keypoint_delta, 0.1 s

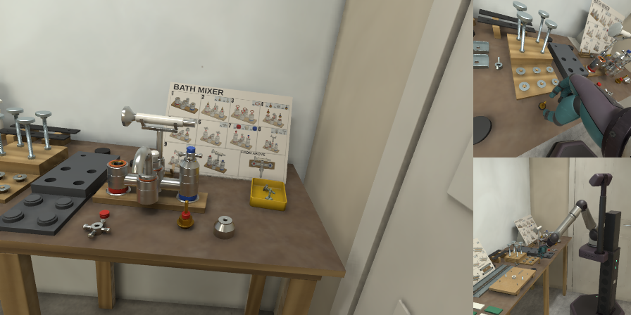R -583 338 528, -17 97 19, 63 -4 77, 17, tips 15 24 124, 16 70 126, 6 43 74, -10 40 66, -21 39 60. Base. Camera 407, 4 36 93, 99 -12 0

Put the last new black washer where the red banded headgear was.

R501508505503499503497500495t500505500i500495500m500500500r500500500l500500500
